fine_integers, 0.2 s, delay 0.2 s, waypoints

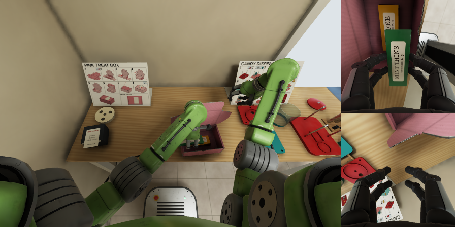R 554 -344 1097, 34 13 -93, 36 90 25, 30, tips 19 -23 147, 18 23 146, -18 23 147, -18 -23 147. L 381 -102 955, -3 -4 -100, -100 -9 4, 42, tips 19 28 146, 18 -30 146, -18 -29 146, -18 29 146. Base. Head 0 55. Camera 105 -1 1603, 57 0 -82, 0 -100 0
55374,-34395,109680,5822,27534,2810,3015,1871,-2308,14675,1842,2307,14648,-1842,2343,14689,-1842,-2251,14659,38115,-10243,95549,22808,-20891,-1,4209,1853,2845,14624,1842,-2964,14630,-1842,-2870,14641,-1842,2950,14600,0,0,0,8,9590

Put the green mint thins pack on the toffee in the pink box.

55372,-34399,109663,5852,27551,2845,3029,1875,-2302,14678,1842,2333,14655,-1842,2381,14636,-1842,-2264,14666,40903,-17260,92350,23174,-20857,-3,2780,1851,1692,14294,1842,-1320,14174,-1842,-1328,14244,-1842,1361,14158,-20,-26,-1,-37,9544
